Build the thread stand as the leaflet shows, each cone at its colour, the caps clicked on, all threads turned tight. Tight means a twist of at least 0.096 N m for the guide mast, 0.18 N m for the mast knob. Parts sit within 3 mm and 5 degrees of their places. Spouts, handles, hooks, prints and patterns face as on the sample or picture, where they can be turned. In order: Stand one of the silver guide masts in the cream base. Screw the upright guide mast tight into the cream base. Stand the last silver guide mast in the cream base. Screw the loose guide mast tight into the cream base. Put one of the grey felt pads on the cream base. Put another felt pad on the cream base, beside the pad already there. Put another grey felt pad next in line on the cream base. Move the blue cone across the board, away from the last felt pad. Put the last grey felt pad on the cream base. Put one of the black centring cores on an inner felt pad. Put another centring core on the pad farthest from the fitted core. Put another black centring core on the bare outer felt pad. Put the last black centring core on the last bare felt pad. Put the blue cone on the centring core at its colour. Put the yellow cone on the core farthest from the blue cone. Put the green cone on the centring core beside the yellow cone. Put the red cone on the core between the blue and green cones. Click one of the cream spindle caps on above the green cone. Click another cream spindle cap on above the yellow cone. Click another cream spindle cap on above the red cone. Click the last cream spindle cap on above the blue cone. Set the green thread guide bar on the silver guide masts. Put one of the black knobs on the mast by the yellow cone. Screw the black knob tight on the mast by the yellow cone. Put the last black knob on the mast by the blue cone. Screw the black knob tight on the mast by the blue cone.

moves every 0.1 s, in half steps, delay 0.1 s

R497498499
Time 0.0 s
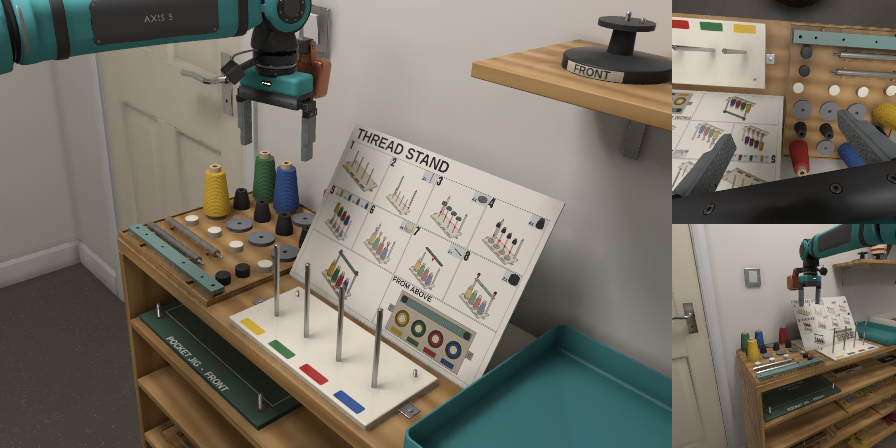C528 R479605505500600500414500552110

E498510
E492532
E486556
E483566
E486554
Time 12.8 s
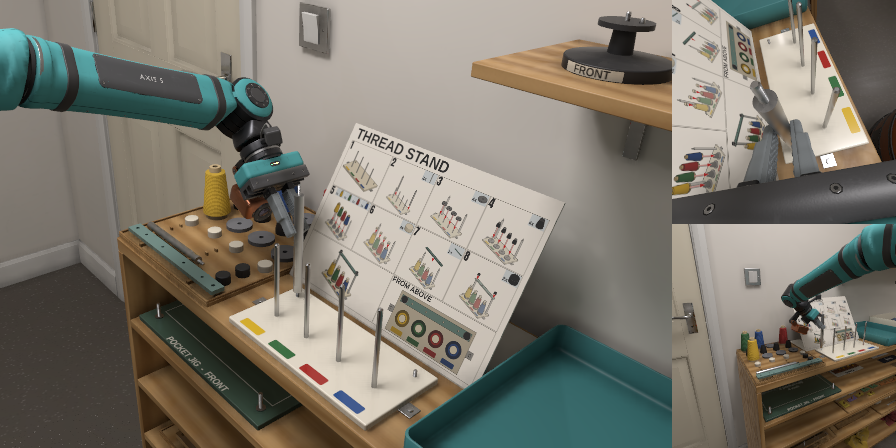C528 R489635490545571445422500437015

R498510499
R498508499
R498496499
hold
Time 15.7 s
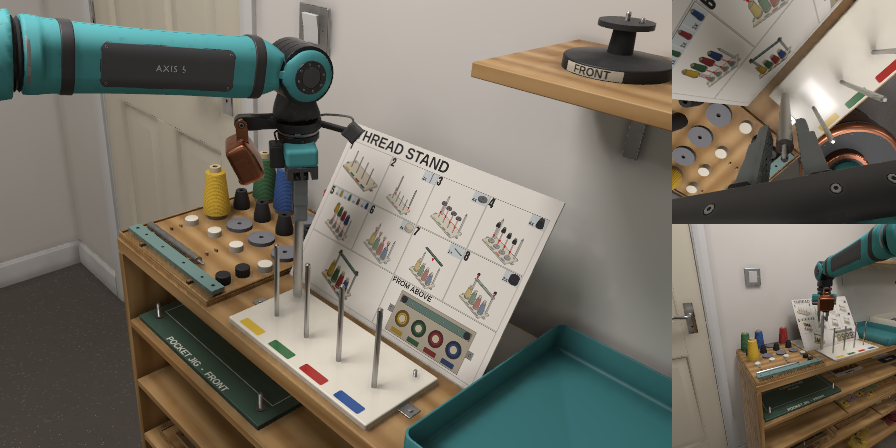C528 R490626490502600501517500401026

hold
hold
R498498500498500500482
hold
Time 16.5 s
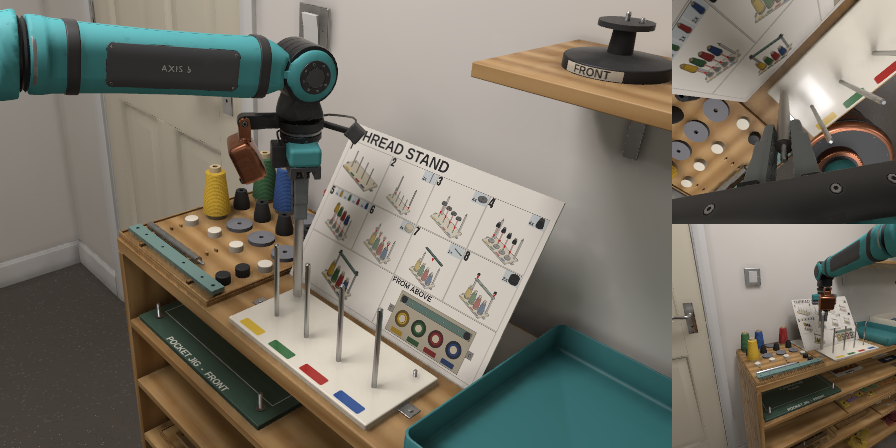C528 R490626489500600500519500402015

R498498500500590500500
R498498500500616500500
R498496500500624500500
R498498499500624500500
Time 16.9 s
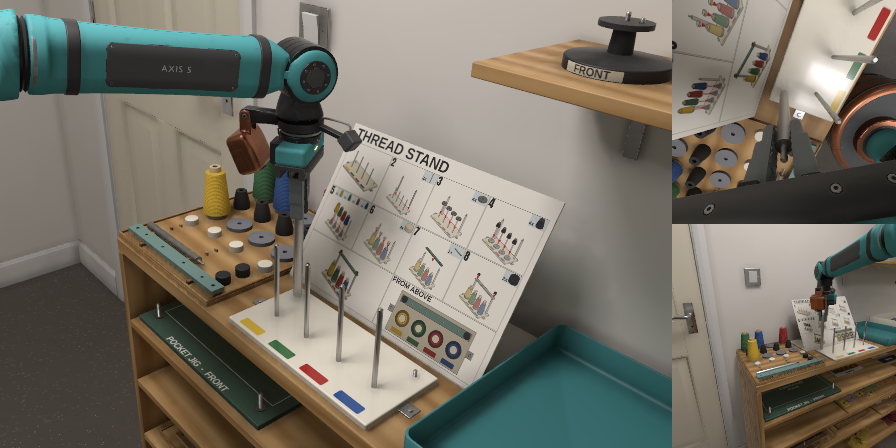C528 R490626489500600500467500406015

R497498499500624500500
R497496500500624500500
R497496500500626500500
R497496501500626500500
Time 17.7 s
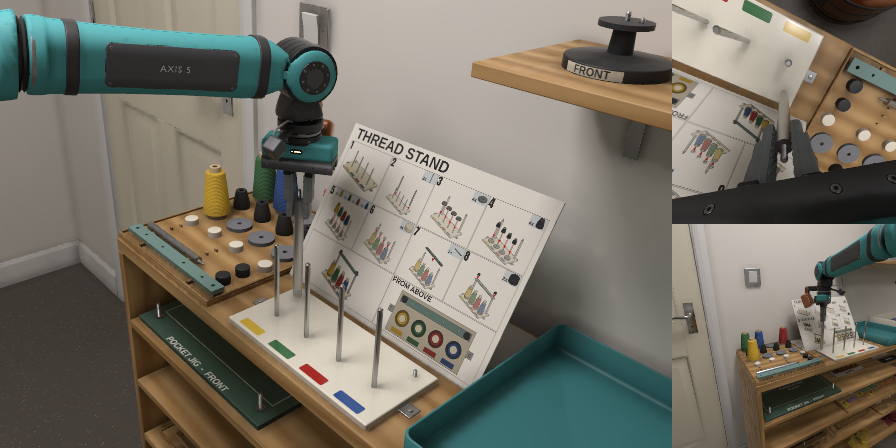C528 R489626489500600500404500528015

R498496501500626500500
R498498501500626500500
R499498501500624500500
R500496500500624500500
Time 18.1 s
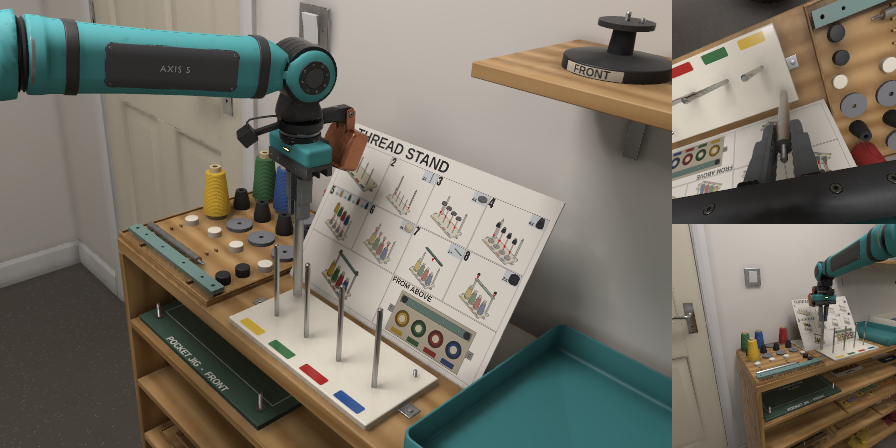C528 R489626489500600500450500587015

R498496499500624500500
R498496500500626500500
R498498500500626500500
R498498500500626500500
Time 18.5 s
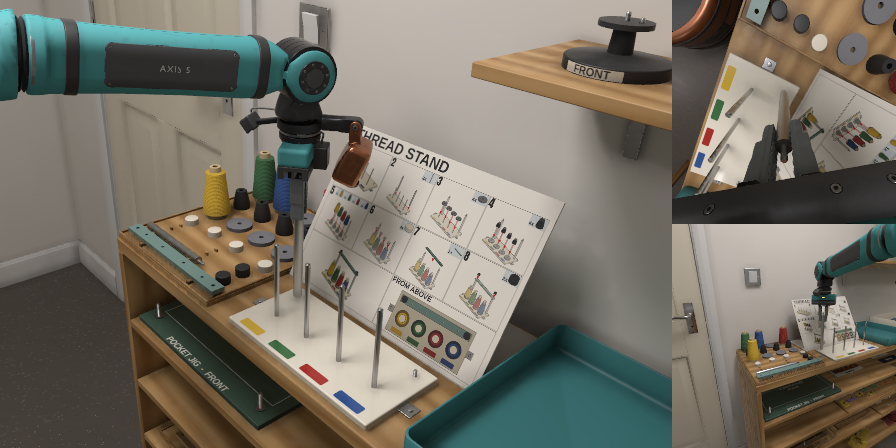C528 R489626489500600500523500597015

R498498501500624500500
R500496500500624500500
R499496498500624500500
R498496499500626500500
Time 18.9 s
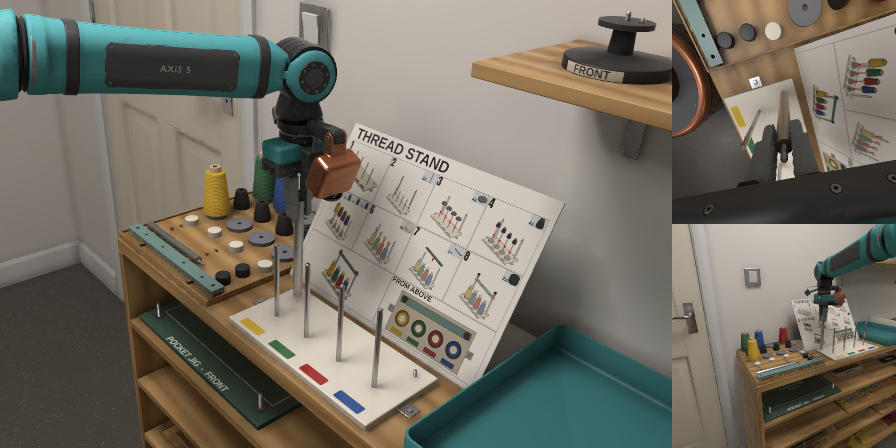C528 R489626489500600500584500555015

R498498499500626500500
R498496499500626500500
R498496500500626500500
R498496500500624500500
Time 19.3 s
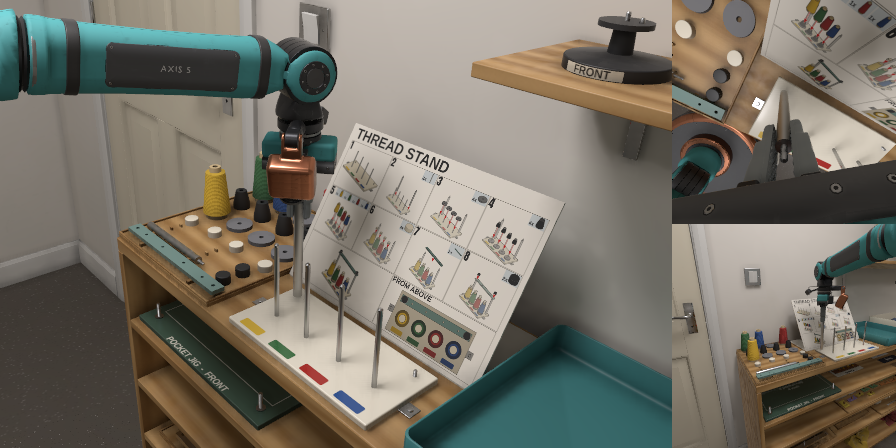C528 R490626489500600500598500481015

R498496499500612500500
R497496499500574500500
R497496500500536500500
hold
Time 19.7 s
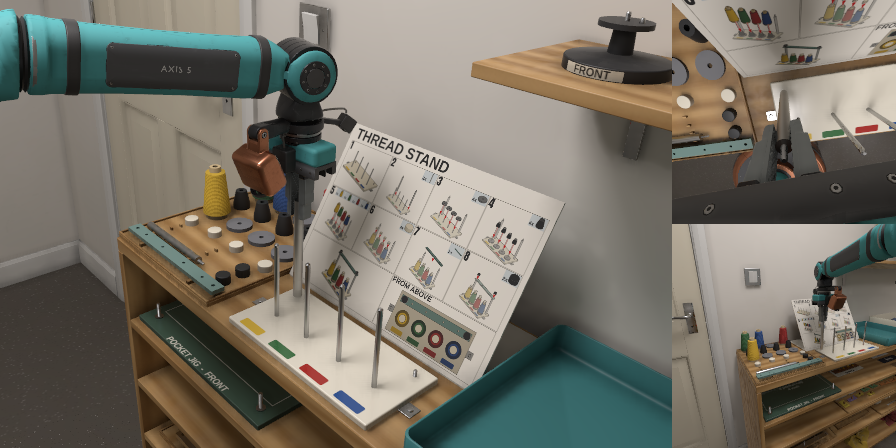C528 R490626489500600500571500429015

hold
hold
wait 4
R497496500500500500510
hold
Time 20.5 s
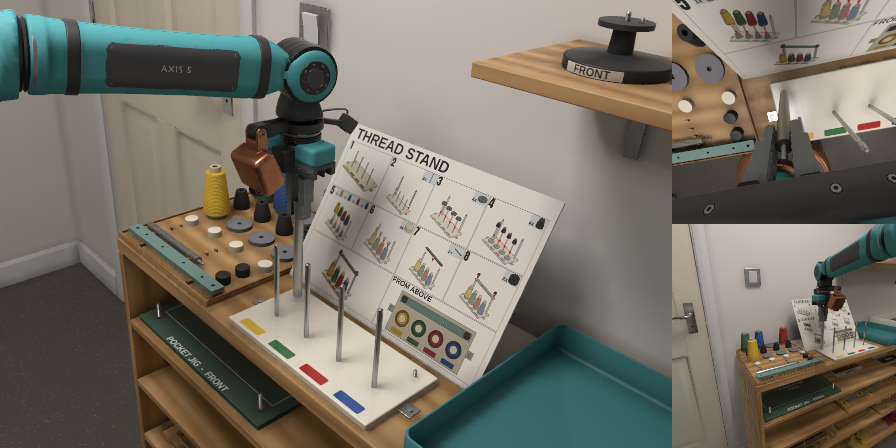C528 R490626489500600500570500428016

hold
hold
R499496499500486500500
R497496497500448500500
R496498499500408500500
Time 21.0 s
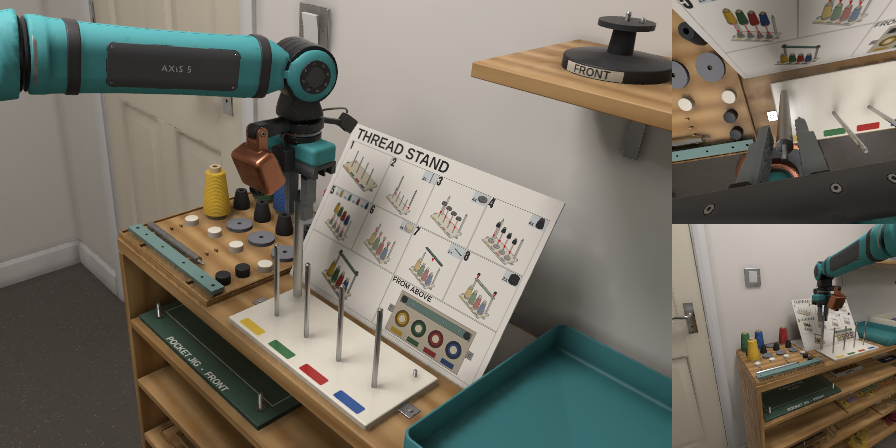C528 R490626490500600500573500431025

R497498500500382500500
R497498499502372499500
R498496501502370499500
R496496499500370500500
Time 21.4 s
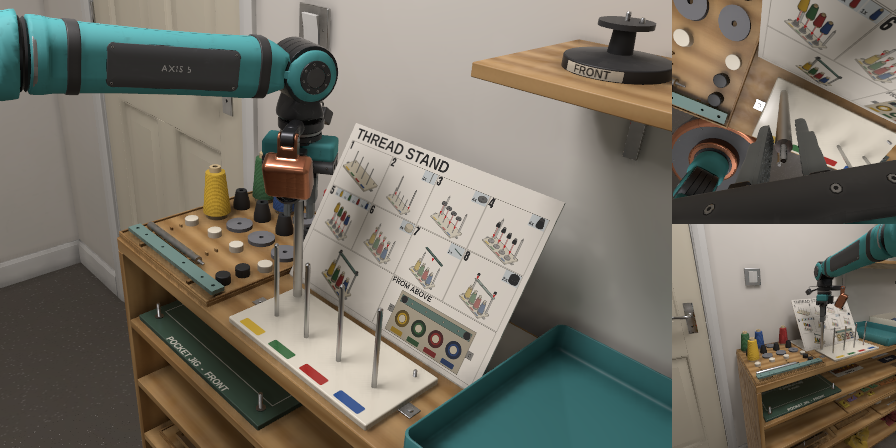C528 R490626489500600500600500494025

R496496500500370500500
R498498500500372500500
R498498499501372498500
R498498499501372498500
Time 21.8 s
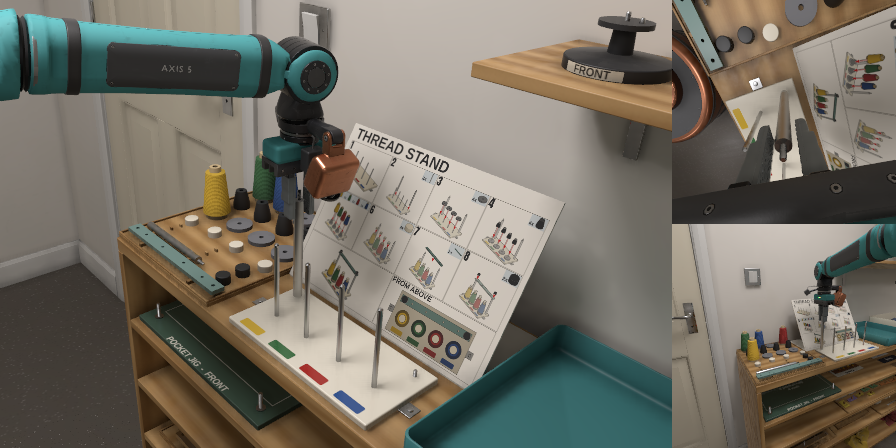C528 R490626490499600500575501566025

R496498498501370499500
R497498499500370500500
R497498499500370500500
R498496500500372500500
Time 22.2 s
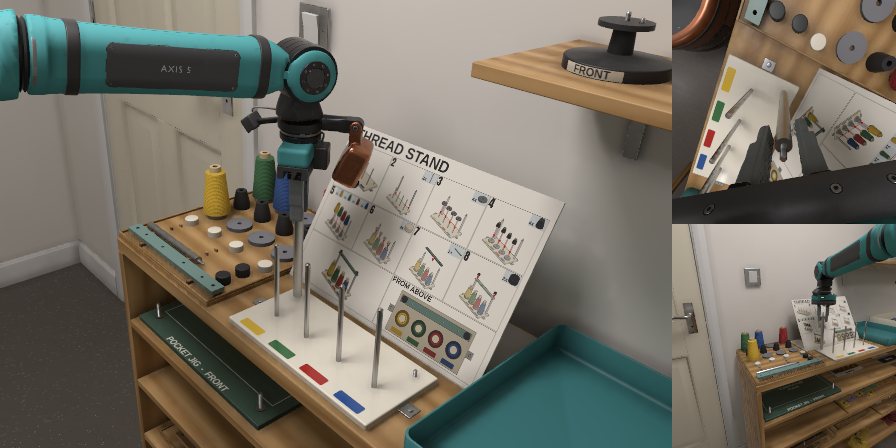C528 R489626489500600500506500600025

R498496500500372500500
R498496500500372500500
R496498498500370500500
R497498498503370500500
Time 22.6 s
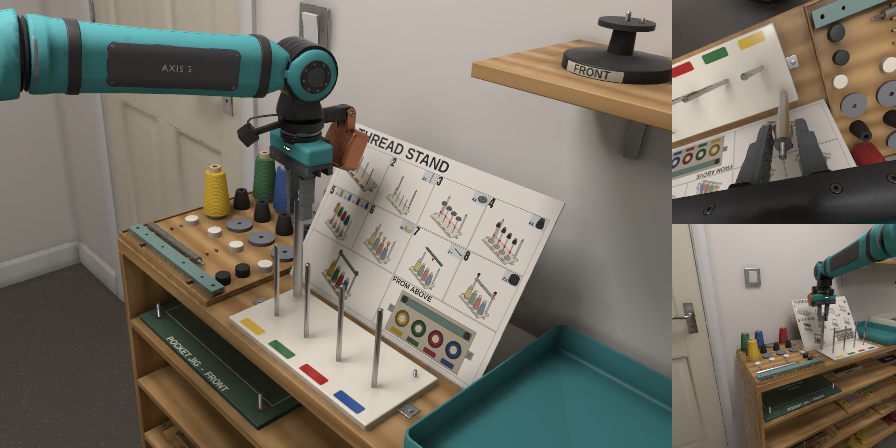C528 R490626490500600499434500575025

R496498498503370500500
R497496499500372500500
R498496501500372500500
R498498500500372500500
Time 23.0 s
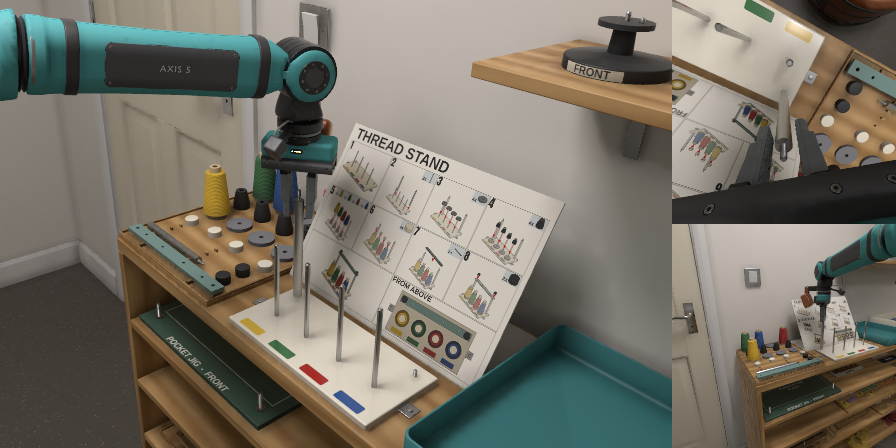C528 R489626489500600500400500507025

R498498498500370500500
R498498500500370500500
R498496499500370500500
R497496500500384500500
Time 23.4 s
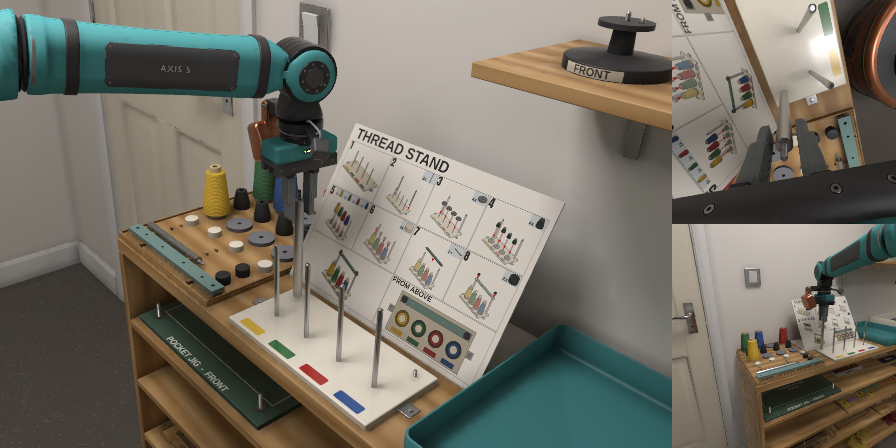C528 R489626489500600500425500434025

R497498500500424500500
R497498499500464500500
R497498499
R497496499500498500483
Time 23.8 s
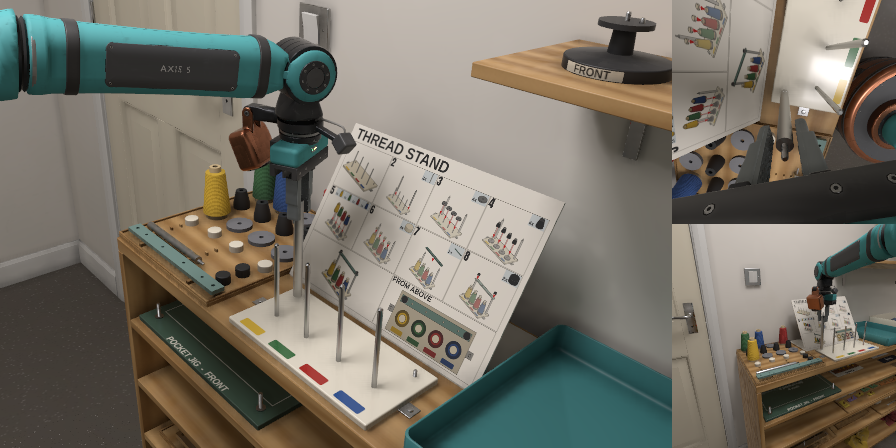C528 R490626490500600500460500408025

hold
hold
hold
R498498501500514500500
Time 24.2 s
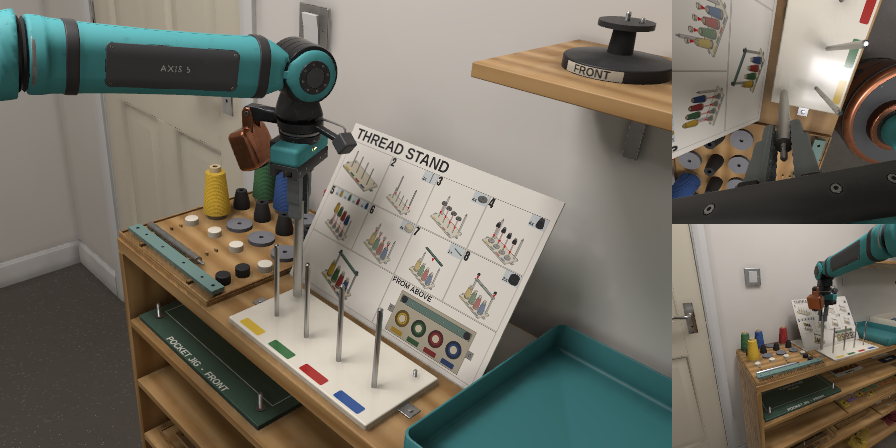C528 R489626489500600500460500408015

R497498499500554500500
R497498499500594500500
R497498499500620500500
R497498500500626500500
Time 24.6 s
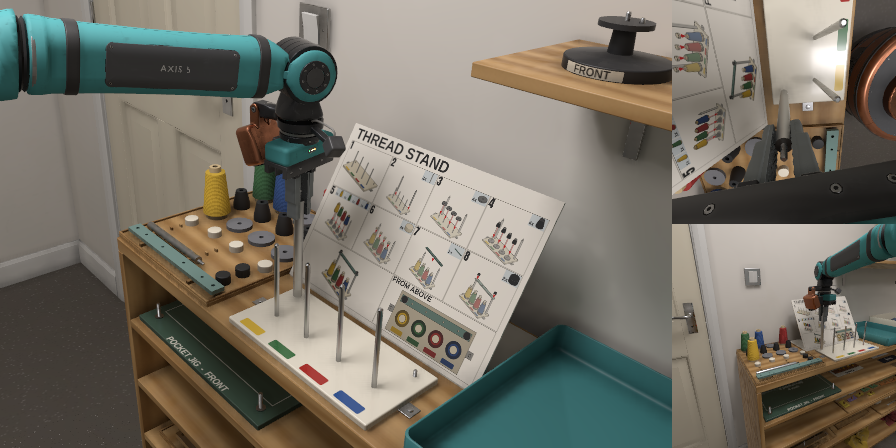C528 R489626489500600500431500428015

R497498500500628500500
R497498501500628500500
R498498499500630500500
R498498500500630500500
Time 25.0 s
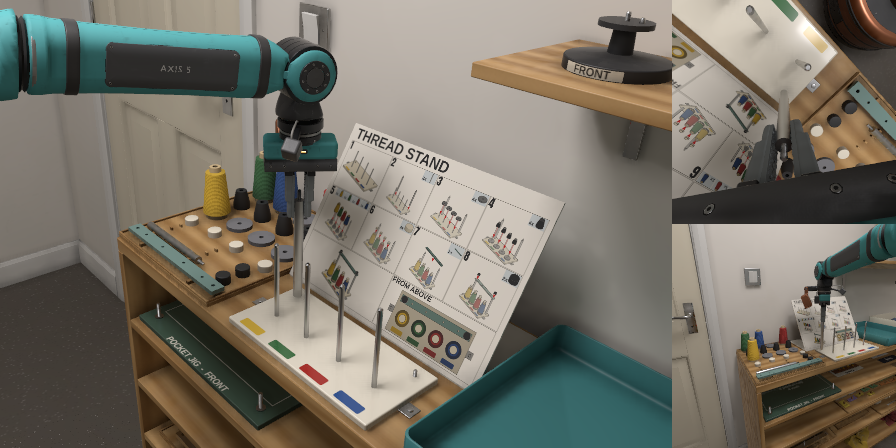C528 R489626489500600500400500497015

R498498500500630500500
R498498501500628500500
R498498501500628500500
R497498500500628500500
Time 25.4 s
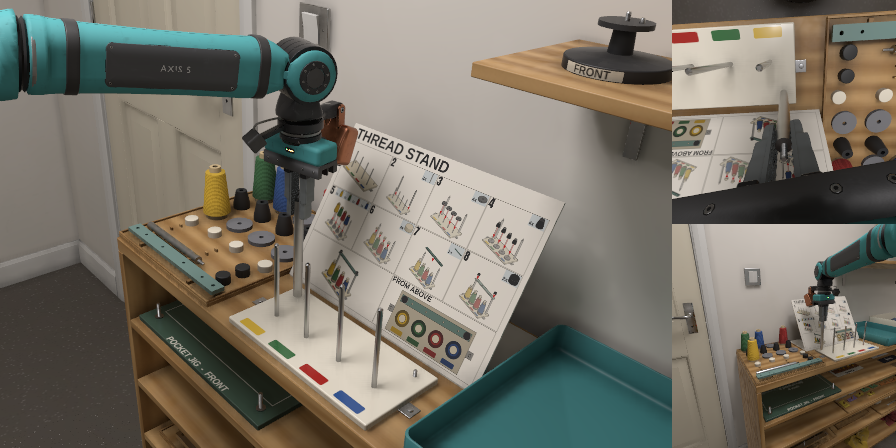C528 R489626489500600500427500569015

R497498500500630500500
R497498501500630500500
R497498501500630500500
R498498500500630500500
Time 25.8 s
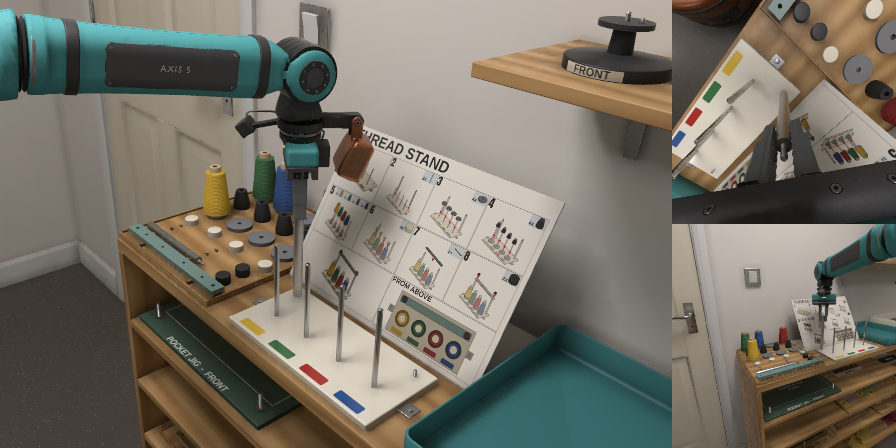C528 R489626489500600500497500600015

R498498500500628500500
R498498501500628500500
R498498501500628500500
R497498500500630500500
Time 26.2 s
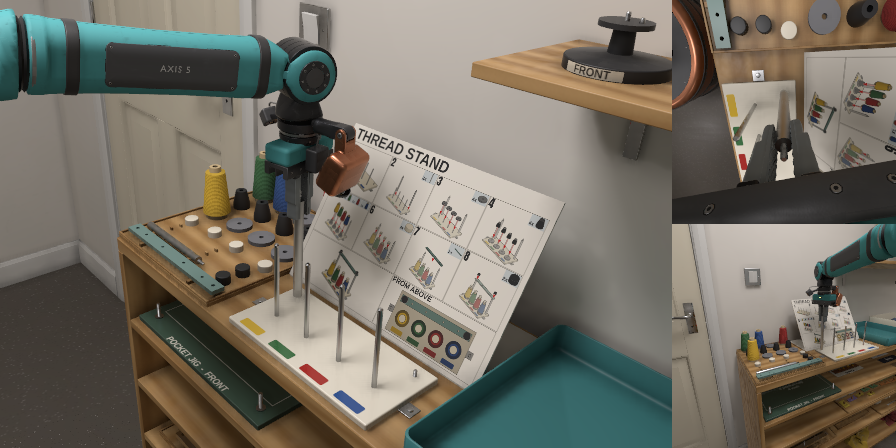C528 R489626489500600500568500573015

R497498500500630500500
R497498501500630500500
R498498499500628500500
R498498500500628500500
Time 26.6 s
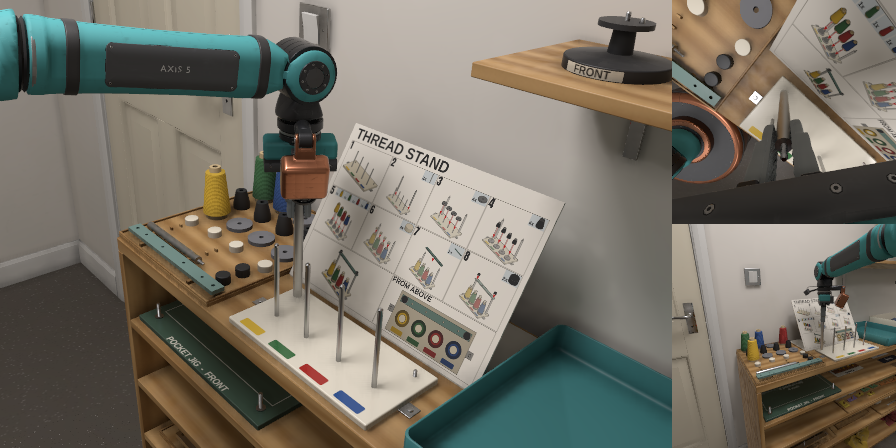C528 R489626489500600500600500503015

R498498500500630500500
R498498501500616500500
R498498501500578500500
hold
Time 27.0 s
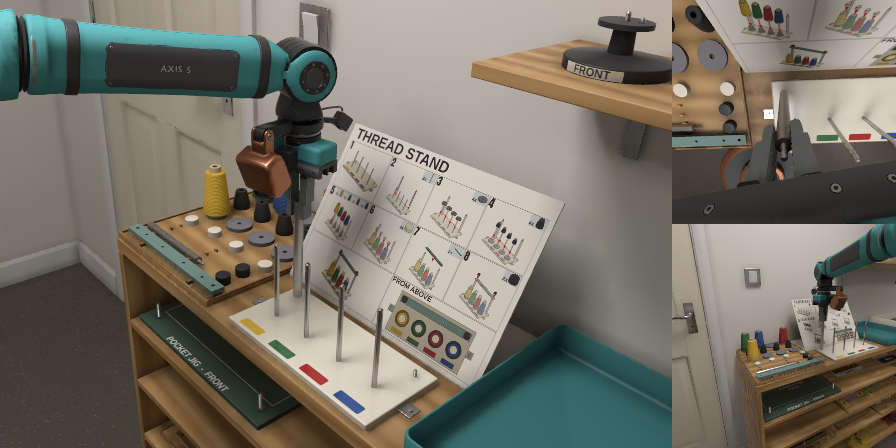C528 R489626489500600500576500435015

hold
hold
hold
R497498500500500500500
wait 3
R497498500500498500510
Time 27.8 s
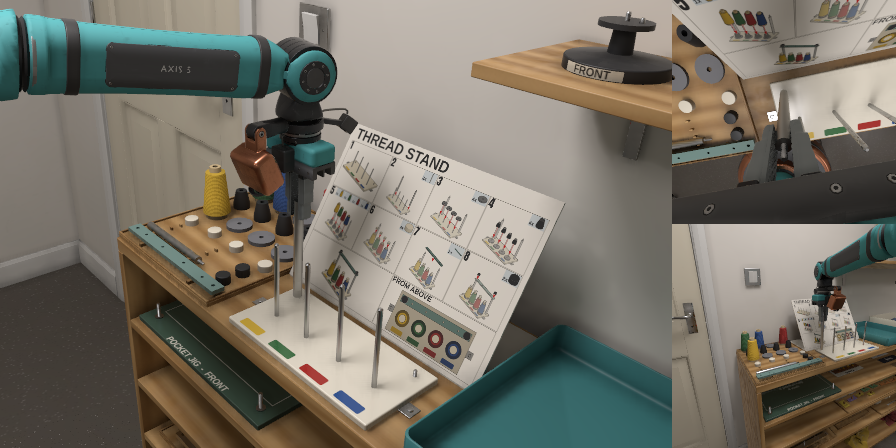C528 R489626489500600500569500428015

hold
hold
hold
R497496497500492500500
R499496499500456500500
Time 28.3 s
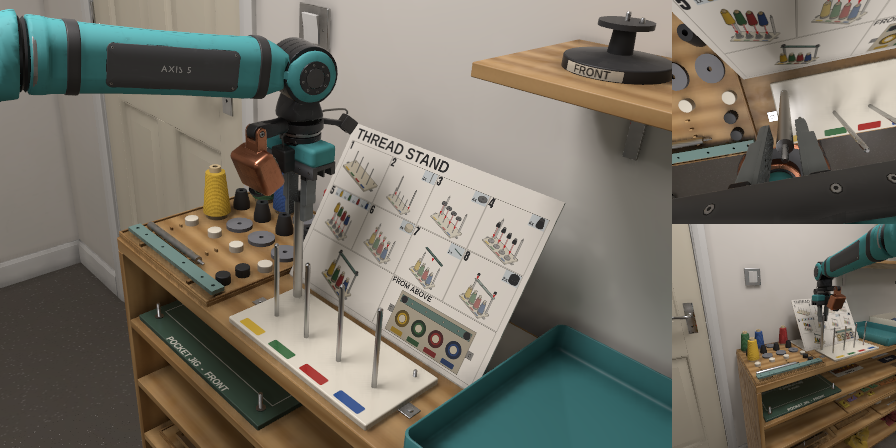C528 R489626490500600500569500428025

R497496500500414500500
R497498500500384500500
R497498499502374499500
R497498499502372499500
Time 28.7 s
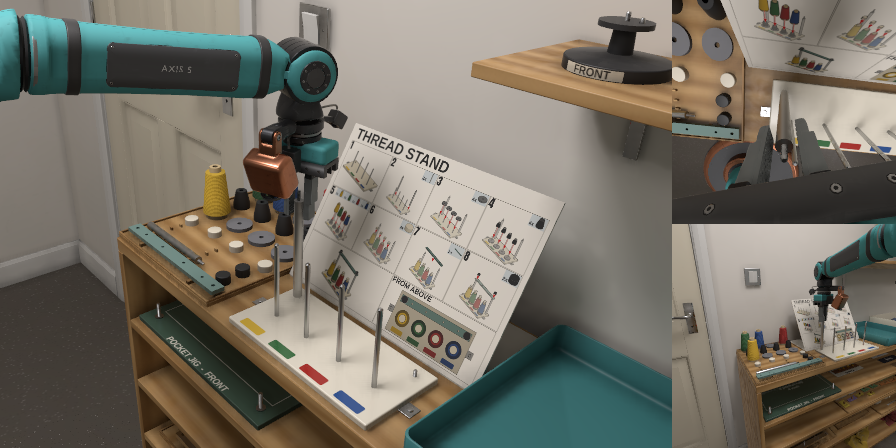C528 R490626490500600500592500462025

R498496498500370500500
R498496500500370500500
R498496500500370500500
R496498500501372498500
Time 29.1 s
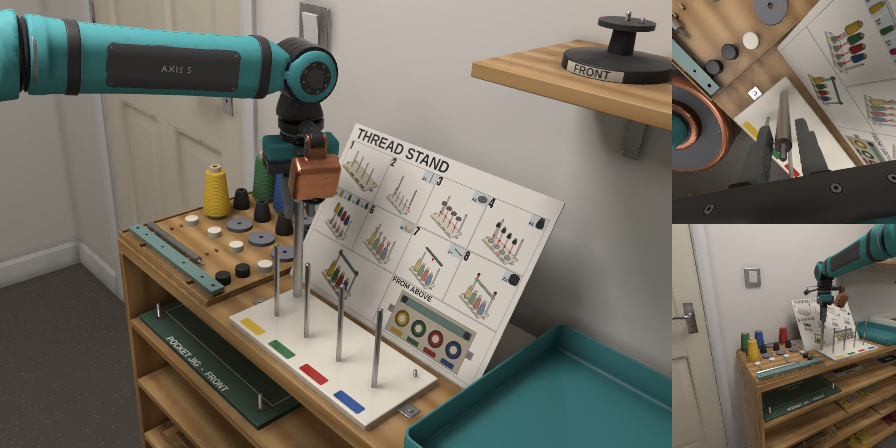C528 R490626489500600500592500538025

R496498499501372498500
R496498499501372499500
R499496498500370500500
R499498498500370500500
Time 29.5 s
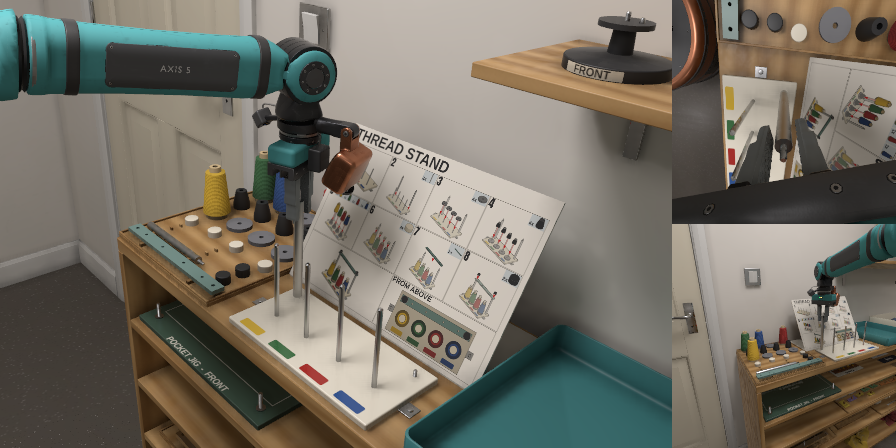C528 R489626490500600500539500592025

R498496500500370500500
R496498500500372500500
R496496499500372500500
R496498498500372500500
